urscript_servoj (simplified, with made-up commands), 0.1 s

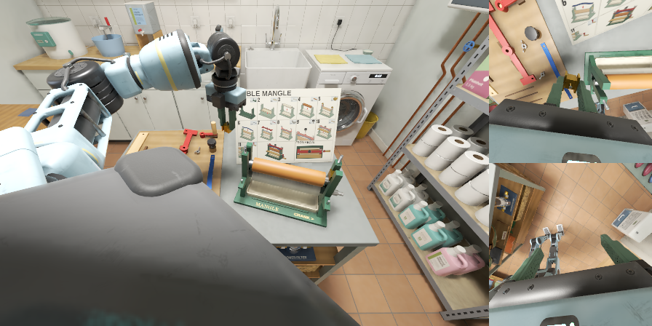R joints 14 116 21 131 121 -85 46, 307 -344 328, -1 0 -100, 0 -100 0, 110. L joints 110 73 -84 100 -88 99 40, 447 449 237, -1 1 -100, 21 -98 -1, 27. Torso joints 472. Base. Head 45 46. Camera 126 57 574, 50 49 -72, 70 -71 0
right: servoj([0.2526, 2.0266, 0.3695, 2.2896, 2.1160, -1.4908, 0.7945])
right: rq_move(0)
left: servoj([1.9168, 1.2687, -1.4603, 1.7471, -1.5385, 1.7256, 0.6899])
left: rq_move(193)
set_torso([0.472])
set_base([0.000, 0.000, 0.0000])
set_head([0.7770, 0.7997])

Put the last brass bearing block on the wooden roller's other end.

right: servoj([0.2524, 2.0256, 0.3688, 2.2896, 2.1152, -1.4908, 0.7941])
left: servoj([1.9402, 1.2048, -1.4256, 1.8158, -1.4920, 1.7760, 0.9519])
left: rq_move(216)
set_base([0.000, 0.000, 0.0001])
set_head([0.7754, 0.8001])
